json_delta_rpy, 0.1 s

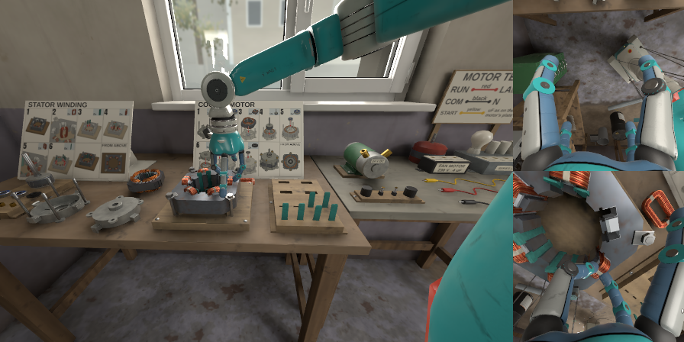R 497 -276 71, -2 -2 -100, -68 -74 3, 6, tips 0 -9 122, 98 0 107, 0 10 123, -95 0 109. L 464 168 419, 0 0 -100, 0 -100 0, 126, tips 0 73 123, 73 0 123, 0 -73 123, -73 0 123. Head -41 26. Camera 146 -61 291, 67 -59 -44, -66 -75 0

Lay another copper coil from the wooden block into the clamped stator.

{"right": {"position": {"x": 0.3, "y": -0.3, "z": 1.4}, "grip": 0.03, "thumb": {"thumb_x": 0.0, "thumb_y": -7.6, "thumb_z": 4.0}, "middle": {"middle_x": 0.0, "middle_y": 11.1, "middle_z": 6.5}, "ring": {"ring_x": 1.0, "ring_y": 0.0, "ring_z": 1.0}}}
